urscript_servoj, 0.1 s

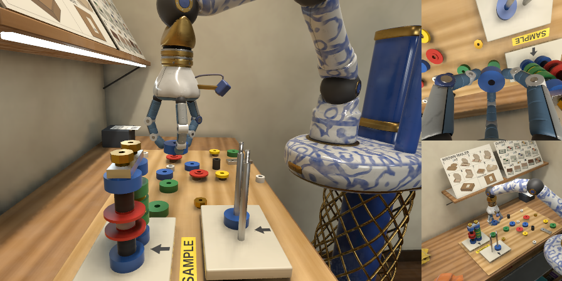R joints -25 42 -20 74 14 66 -25, 604 121 168, 1 -1 -100, 88 48 1, 42, tips 0 -30 146, 25 14 146, -25 14 146. Torso joints 525. Base. Camera 713 600 300, -35 -91 -25, -94 35 4
servoj([-0.4299, 0.7263, -0.3454, 1.2897, 0.2389, 1.1566, -0.4298])
rq_move(180)
set_thumb([0.000, -0.030, 0.146])
set_index([0.025, 0.014, 0.146])
set_middle([-0.025, 0.014, 0.146])
set_torso([0.525])
set_base([0.000, 0.000, 0.0000])

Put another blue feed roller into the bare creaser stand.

servoj([-0.5191, 0.6717, -0.3598, 1.2857, 0.2325, 1.2267, -0.2703])
rq_move(207)
set_thumb([0.000, -0.015, 0.140])
set_index([0.006, 0.004, 0.138])
set_middle([-0.007, 0.003, 0.138])
set_base([0.000, 0.000, 0.0001])
